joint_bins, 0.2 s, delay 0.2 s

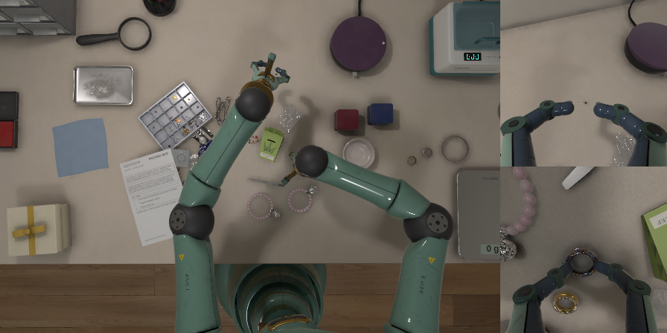R joints 87 23 -93 89 -100 83 -159, 438 -33 16, 0 0 -100, 70 71 0, 18, tips 0 -15 96, 0 14 96. L joints 81 13 -58 54 50 -57 103, 654 40 125, 66 -27 -70, -39 -92 -1, 15, tips 0 13 84, 0 -13 85. Torso joints 264. Camera 399 98 924, 4 -1 -100, 0 -100 1

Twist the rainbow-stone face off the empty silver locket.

126 128 131 127 126 130 192 96 128 127 128 128 129 128 128 128 128 128 128 128 128 44 128 128 128 128 128 128 128
